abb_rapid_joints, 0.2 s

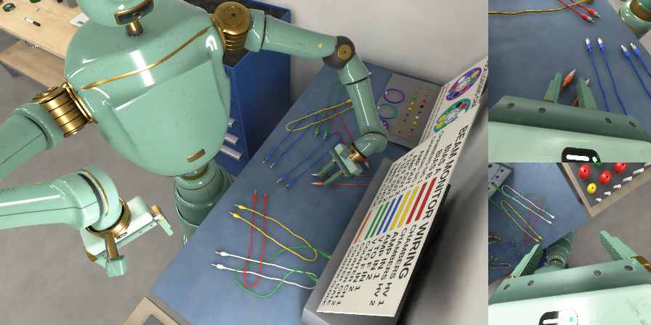R joints 120 48 -100 109 -108 115 -159, 419 -223 405, 0 0 -100, 0 -100 0, 110. L joints 67 54 -118 61 -44 75 -156, 368 338 28, -18 -73 -66, -97 24 1, 30. Torso joints 428. Base. Camera 749 -115 993, -52 23 -82, 55 83 -11
T_ROB_R: MoveAbsJ [119.9,48.4,-100.2,108.6,-108.5,114.9,-158.8], vmax, fine, tool0;
T_ROB_R: g_MoveTo 110.0;
T_ROB_L: MoveAbsJ [66.7,54.3,-117.7,61.3,-43.8,75.3,-156.3], vmax, fine, tool0;
T_ROB_L: g_MoveTo 29.7;
Set_torso [427.6];
Set_base [0.0,0.0,0.0];

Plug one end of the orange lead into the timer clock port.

T_ROB_L: MoveAbsJ [66.4,54.0,-117.4,61.5,-43.7,74.6,-155.9], vmax, fine, tool0;
Set_base [0.0,0.2,0.0];
